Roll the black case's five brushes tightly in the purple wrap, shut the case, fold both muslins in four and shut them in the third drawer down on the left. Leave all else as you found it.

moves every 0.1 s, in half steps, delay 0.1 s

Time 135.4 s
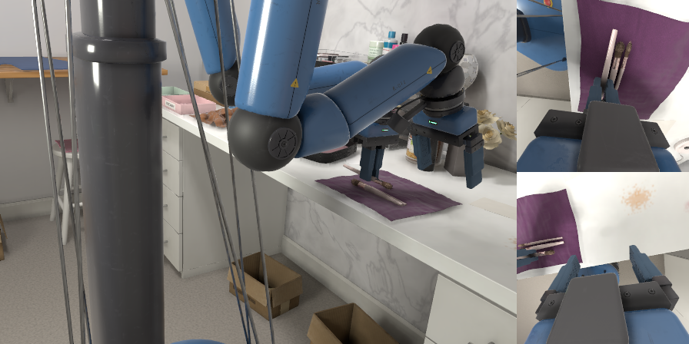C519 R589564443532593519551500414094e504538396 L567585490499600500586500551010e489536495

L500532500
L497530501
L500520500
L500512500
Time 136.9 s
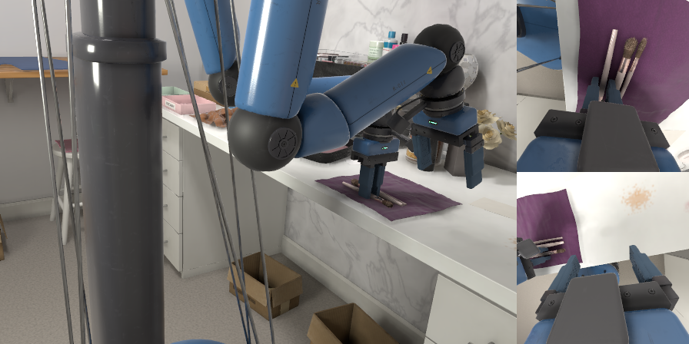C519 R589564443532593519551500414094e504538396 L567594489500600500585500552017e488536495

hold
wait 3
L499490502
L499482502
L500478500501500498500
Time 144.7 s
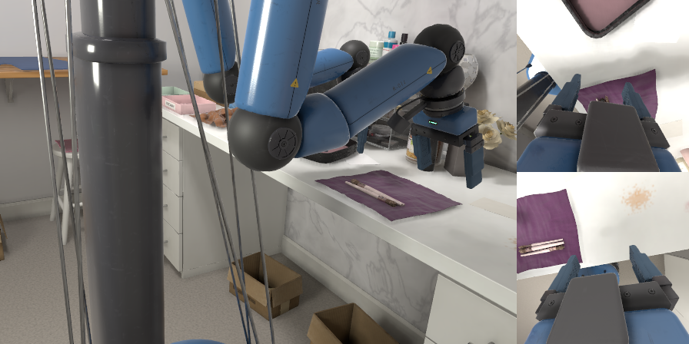C519 R589564443532593519551500414094e504538396 L558580531500600499600500501078e485537504

L475496569500526500500
L475496569500526500500
L476496567500528500500
L476494567502528501500
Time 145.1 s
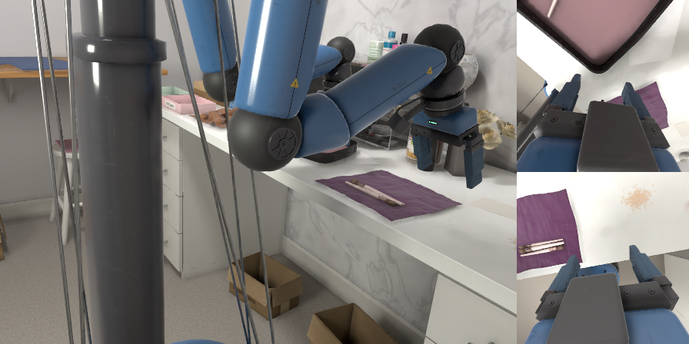C519 R589564443532593519551500414094e504538396 L552579547501600500598499480078e484536508

L476494567502528501500
L476496567500528500500
L477504566500524500500
L478514564502522501500
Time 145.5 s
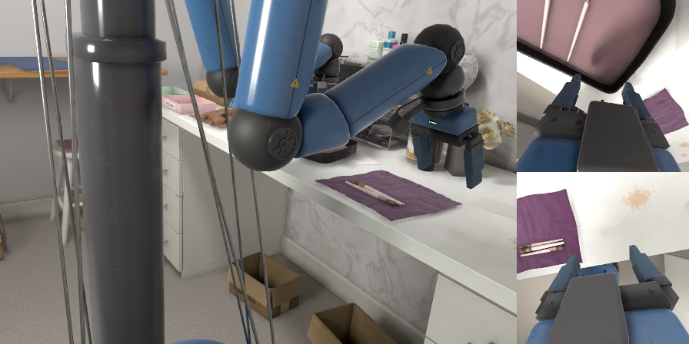C519 R589564443532593519551500414094e504538396 L547578562500600499591499459078e485535513

L481516563502520501500
L479516562500520500500
L479516562500520500500
L479516562502520501500
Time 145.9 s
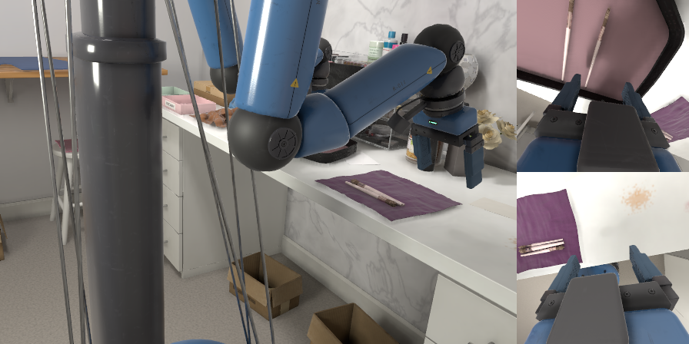C519 R589564443532593519551500414094e504538396 L542582576500600499584499445078e487534519

L480514565503520499500
L481514559501520498500
L488508535500512500500
L496502511
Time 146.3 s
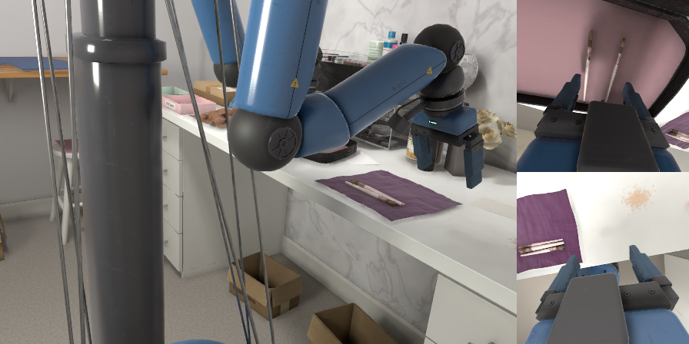C519 R589564443532593519551500414094e504538396 L538585589500600499575499434078e488531526

hold
hold
hold
hold
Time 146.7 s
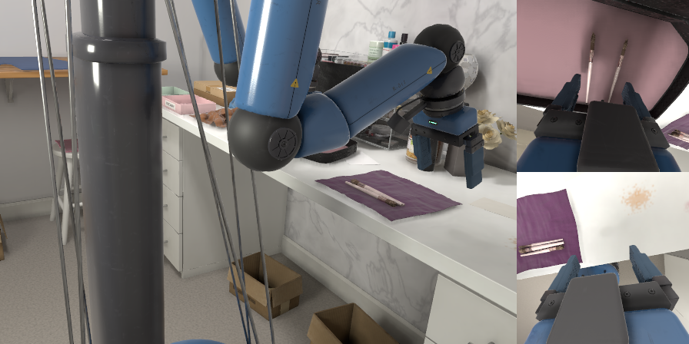C519 R589564443532593519551500414094e504538396 L538585590500600500574500433078e488531527

L500510500500500500497
L499520497500500500496
L499522497
L499522497
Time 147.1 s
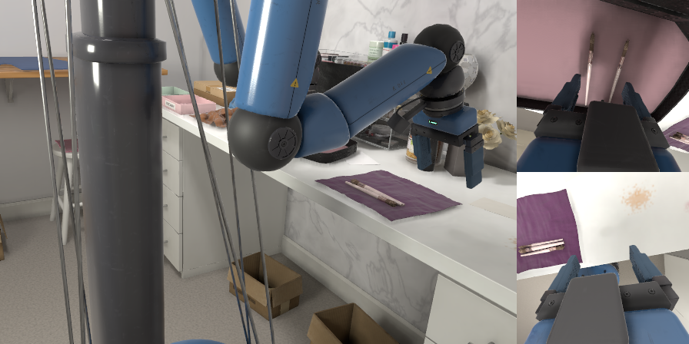C519 R589564443532593519551500414094e504538396 L538588589500600500574500433078e488531527

L498522499
L498520499
L498512499
hold
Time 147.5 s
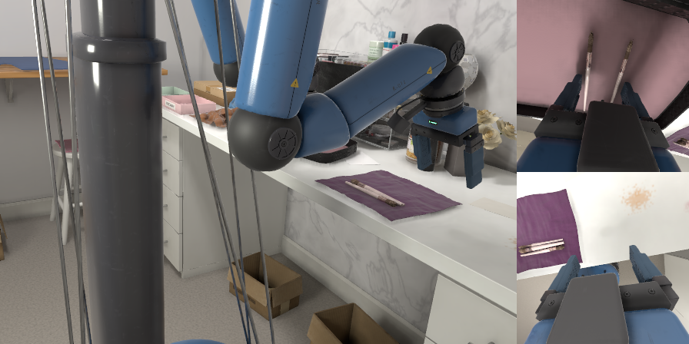C519 R589564443532593519551500414094e504538396 L538593589500600500574500433074e488531527

hold
L500498500500502500503
L500498500500502500503
L500498500500500500503
